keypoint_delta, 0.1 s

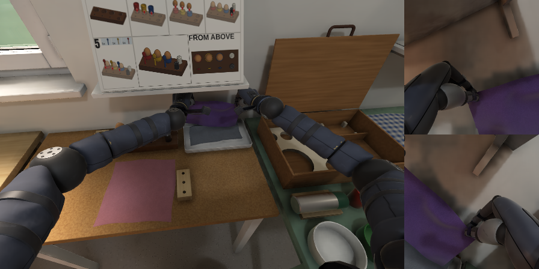R 154 471 637, -17 87 47, -22 -50 84, 0, tips 15 46 125, 16 58 127, 7 45 63, -10 43 56, -22 42 51. L -40 452 628, 23 75 62, 10 61 -78, 0, tips 16 -46 125, 16 -58 126, 6 -45 63, -10 -43 56, -22 -42 51. Base. Head -12 46. Camera 617, 0 72 69, 100 0 0

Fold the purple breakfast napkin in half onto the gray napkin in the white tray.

R501496499500499503500498503t503524490i505474489m500500500r500500500l500500500 L500500499500503496500503496t501476490i505525489m500500499r500500500l500500500
